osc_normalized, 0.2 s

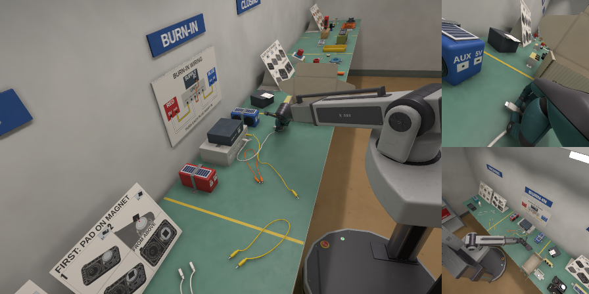R 474 -529 -3, 25 -8 -97, -18 -98 3, 0, tips 16 36 104, 19 58 104, 7 32 70, -8 29 64, -17 31 57. Base. Camera 375 702 785, 29 -76 -58, -96 -25 -15

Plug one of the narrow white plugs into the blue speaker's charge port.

[0.006, -0.003, 0.009, -0.027, -0.150, 0.001, 1.00, 0.000, 0.000, 0.000, 0.000, 0.000, 0.000, 0.000, 0.000, 0.000, 0.000, 0.000, 0.000, 0.000, 0.000, 0.000, 0.000, 0.000, 0.000]
